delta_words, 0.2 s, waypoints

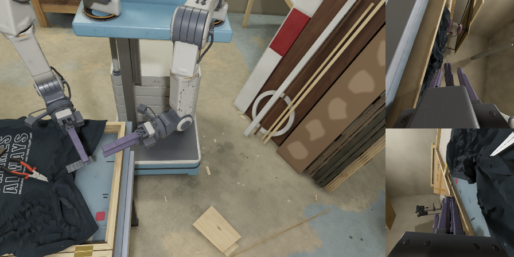R -232 621 381, 54 34 -77, -20 94 28, 0. L -177 617 408, -82 0 -57, 19 -94 -27, 37. Camera 702, 8 77 63, 99 -10 0

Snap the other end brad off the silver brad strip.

R right 13 up 10 away 9 tipaway 0 close 1 L left 4 up 1 near 2 tipaway 0 open 10
